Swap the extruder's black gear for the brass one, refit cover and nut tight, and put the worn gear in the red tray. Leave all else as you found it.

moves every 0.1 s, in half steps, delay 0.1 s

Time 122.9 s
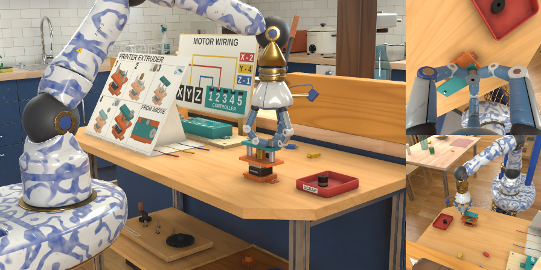C514 R536578540500600500440500420017t500483631i515507631m488510631e460487546

R500498500500558500500m513487488
R500496500500560500500i481494487m511485488
R500496500500556500500i480496487
R500496500500534500500m508482488
R500496504500512500500i482500488m509480487
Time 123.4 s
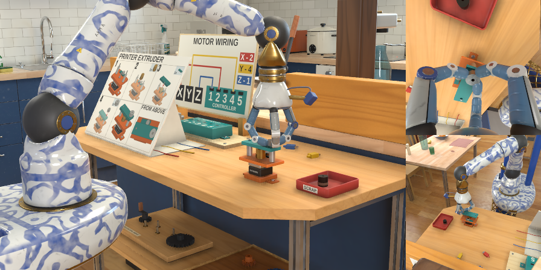C514 R536578540500600500408500461016t500483631i514502630m491514631e459489550

hold
R500496504i482501489m508479487
R500500500500500500500
Rt500512492i482502489m507477487
hold
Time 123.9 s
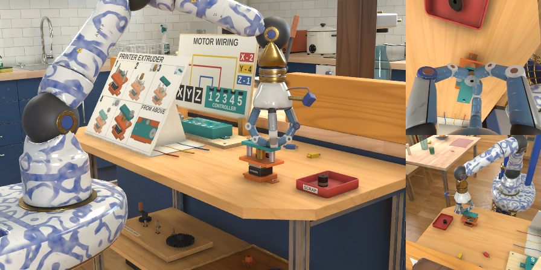C514 R536578539500600501407500463016t500482631i513502630m490514631e460489550

Ri483503490m507477487
Rt500510493i485502492m510481488
R500498506500496500500t500504497i494500497m505493496
R499496508498492500500t500499500i500499500m501500500
R499496508498482500500t500499500i501500500m499500500
R500496506500470500500t500498500i501500499m498500500
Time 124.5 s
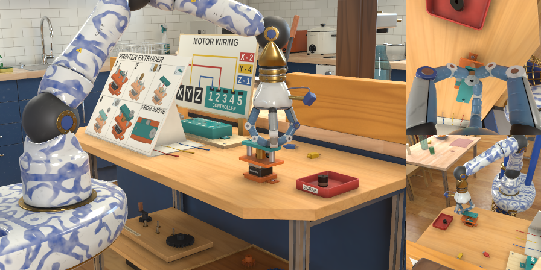C514 R536578540500600500410500457020t500481631i515504632m490516632e459489550

R500498504500446500500t500498500i500501499m497500500
R498500504500422500500t500496500i502502499m495501500
R500500502500410500500t500495500i505505499m493499500
R500500500500412500500t500497501i505506500m493498501
R500500500500440500500i504506500m495497501
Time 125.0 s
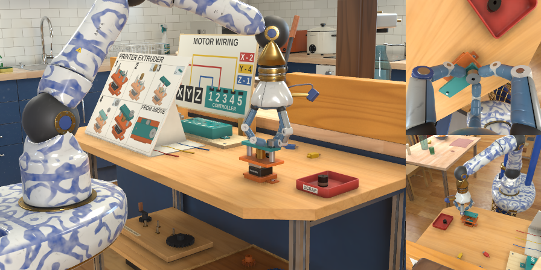C514 R536578540500600500457500410030t500475632i520509631m483514632e459486544

R500500500500476500500i501503501m497498501
Rt500501500
Ri499499501
hold
hold
R498498498500498500500t500504500i497498500m503497500
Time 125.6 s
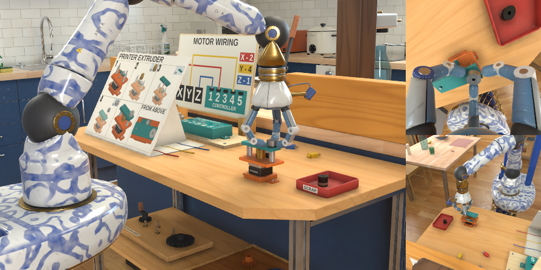C514 R536578540500600500467500406032t500476632i521512633m480512633e460486544

R498498498500494500500i495498500m504497500
Rt500504500i495498500m504497500
Rt500503500i495497500m504497500
Rt500498500i498499500m504497500
R500500498500504500500i500500499m504498500
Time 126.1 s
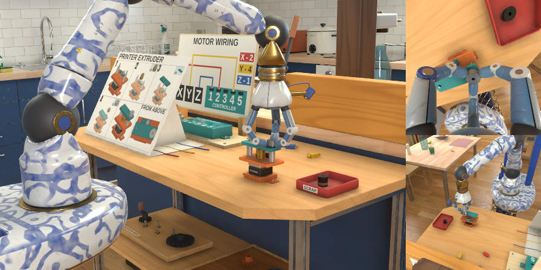C514 R535578540500600500469500405022t500480633i516510633m485508633e459486543

R500500500500524500500t500502499i496497498m503498498
R500500500500544500500t500509496i489493493m510495493
R500500502500554500500t500512493i484491488m514492488
R500500502500558500500t500512493i483491488m515491487
R502498500500558500500t500509495i486494491m511491491
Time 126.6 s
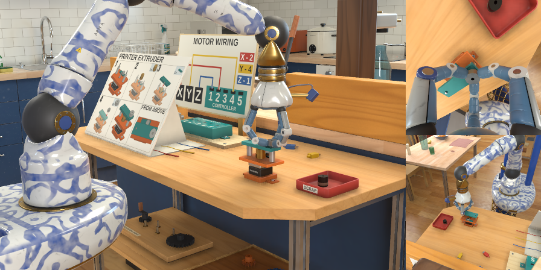C514 R535578540500600500435500424017t500482631i515507632m489510631e459487546

R502498500500558500500t500510495i484494490m511489490
R500498500500560500500t500511493i482494488m512486488
R500498500500556500500t500512492i480495486m512483486
R500498500500534500500t500513492m511482487
Ri482499488m511480487
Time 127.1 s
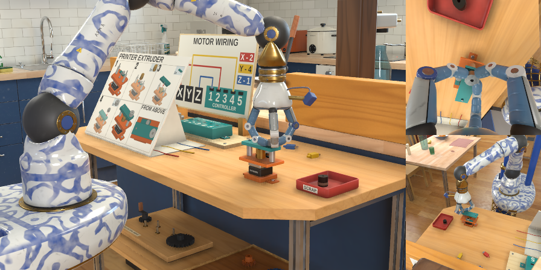C514 R536578539500600501407500462016t500482631i514502631m491514631e459489550

Rm510479487
Ri482501488m509479487
R500500500500500500500
Rt500512492i481502489m509477487
hold
hold
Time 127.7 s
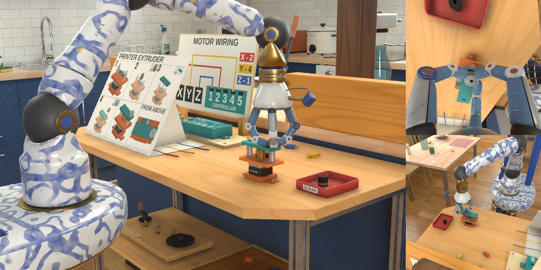C514 R536578539500600501407500463016t500482631i513503630m490513631e459489549

R500496504498496500500t500511493i485502491m510481488
R500494506498492500500t500505497i494500497m505494496
R500490506500490500500t500499500i500499500m501500500
R500486504500490500500i501500500m499500500
R498478504500490500500t500498499m499500499
R498468504500490500500t500498499i500501498m498499499
